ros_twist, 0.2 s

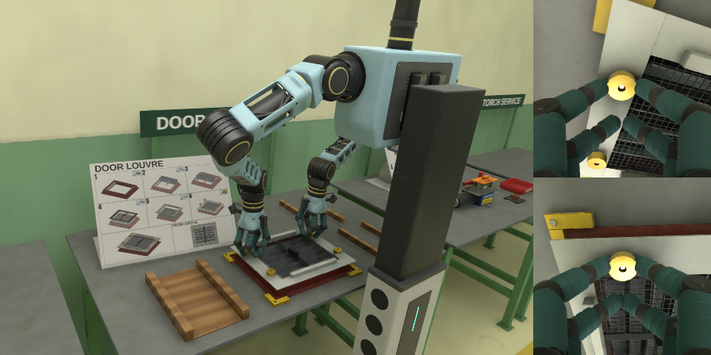R 229 51 58, 0 8 -100, -100 6 0, 18, tips 19 -16 130, 19 18 131, -19 6 127, -19 -7 127. L 219 284 59, -8 -2 -100, 23 -97 0, 20, tips 19 18 131, 19 -19 131, -19 -9 128, -19 9 127. Base. Camera -606 924 685, 73 -59 -35, -60 -79 9

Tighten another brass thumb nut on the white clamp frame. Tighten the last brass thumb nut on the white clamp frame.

right_twist: {linear: {x: 0.033, y: -0.013, z: 0.001}, angular: {x: 0.00, y: 0.01, z: -1.71}}
right_gripper: {position: 0.003}
right_thumb: {thumb_x: 0.000, thumb_y: 0.000, thumb_z: 0.000}
right_index: {index_x: 0.000, index_y: 0.000, index_z: 0.000}
right_middle: {middle_x: 0.000, middle_y: 0.000, middle_z: 0.000}
right_ring: {ring_x: 0.000, ring_y: 0.000, ring_z: 0.000}
left_twist: {linear: {x: 0.005, y: 0.033, z: -0.004}, angular: {x: -0.01, y: -0.02, z: -1.97}}
left_gripper: {position: 0.005}
left_thumb: {thumb_x: 0.000, thumb_y: 0.000, thumb_z: 0.000}
left_index: {index_x: 0.000, index_y: 0.000, index_z: 0.000}
left_middle: {middle_x: 0.000, middle_y: 0.000, middle_z: 0.000}
left_ring: {ring_x: 0.000, ring_y: 0.000, ring_z: 0.000}
cmd_vel: {linear: {x: 0.000, y: 0.000}, angular: {z: 0.00}}
